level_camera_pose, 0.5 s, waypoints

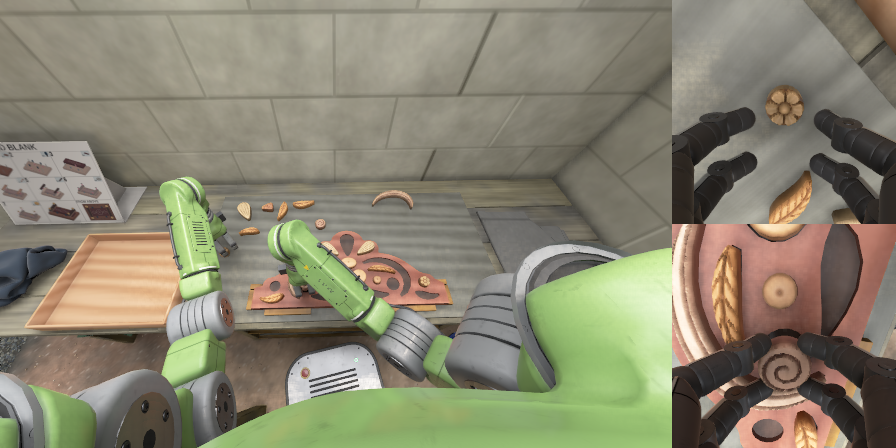R -94 663 236, 0 100 0, 22 0 -98, 17, tips 19 -16 146, 18 17 146, -18 17 146, -18 -16 146. L -378 671 372, 0 100 1, -70 -1 71, 41, tips 19 28 146, 18 -28 147, -18 -28 146, -18 28 146. Base. Camera 730, 0 83 56, 100 0 0
R477666309500600500522500402017t500500500i500500500m500500500r500500500 L405668343500600501430499571041t500500500i500500500m500500500r500500500 B500500500

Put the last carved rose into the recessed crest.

R477670309500600500523500403003t499510496i500486495m500484494r500514494 L406674343500600500432500573041
